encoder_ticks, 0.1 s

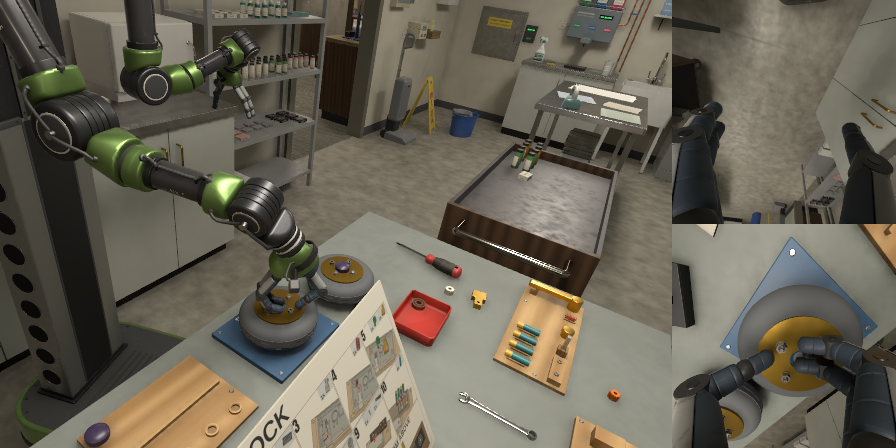R joints 3 20 65 22 -51 144, 647 -221 77, 0 0 -100, -92 -40 0, 20, tips 0 -18 130, 12 22 131, -12 17 130. L joints 63 -8 118 -43 -111 -86, 166 550 194, 4 13 -99, -98 17 -1, 126, tips 0 75 145, 12 -74 147, -12 -74 147. Torso joints 845. Base. Camera 817 -837 648, -14 85 -50, 97 23 12
2085,2275,2791,2299,1471,3689,20,0,-18,130,12,22,131,-12,17,130,2765,1961,3395,1562,790,1072,126,0,75,145,12,-74,147,-12,-74,147,845,0,0,2048

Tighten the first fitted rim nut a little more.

2085,2271,2814,2294,1455,3698,18,0,-18,130,12,18,130,-12,17,131,2765,1961,3395,1562,790,1072,126,0,75,145,12,-74,147,-12,-74,147,845,0,0,2048
